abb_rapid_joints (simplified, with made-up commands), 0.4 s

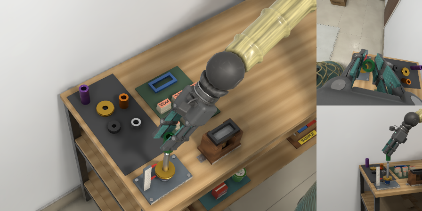R joints 122 24 78 126 101 40 21, 531 204 224, 8 59 -80, 99 -14 0, 29. Torso joints 533. Camera 101 615 1197, 44 -38 -82, -61 -79 4
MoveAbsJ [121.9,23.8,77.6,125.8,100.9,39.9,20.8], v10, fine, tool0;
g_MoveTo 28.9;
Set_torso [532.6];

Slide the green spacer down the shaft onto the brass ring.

MoveAbsJ [121.5,23.7,76.9,126.0,99.8,39.3,21.3], v10, fine, tool0;
g_MoveTo 19.1;
